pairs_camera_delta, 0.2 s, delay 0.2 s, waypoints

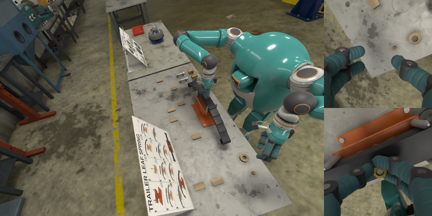R 270 -77 892, 16 62 77, 10 -78 62, 3, tips 0 -12 144, 12 2 144, -12 14 147. L 391 169 574, -5 79 62, 36 -56 75, 35, tips 0 27 146, 12 -25 147, -12 -25 147. Base. Camera 864, -17 -62 -77

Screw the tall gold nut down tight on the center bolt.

R: position x=+0 y=+0 z=+0 rotation rx=+8.4 ry=+32.2 rz=+39.5 grip=-3 thumb thumb_x=+0 thumb_y=+14 thumb_z=-6 index index_x=+0 index_y=-4 index_z=-2 middle middle_x=+0 middle_y=-16 middle_z=-7 | L: position x=+0 y=+0 z=+1 grip=-1 thumb thumb_x=+0 thumb_y=-2 thumb_z=+0 index index_x=+0 index_y=+1 index_z=+0 middle middle_x=+0 middle_y=+0 middle_z=+0 | base forward=+0 left=+1 turn_left=+0.0
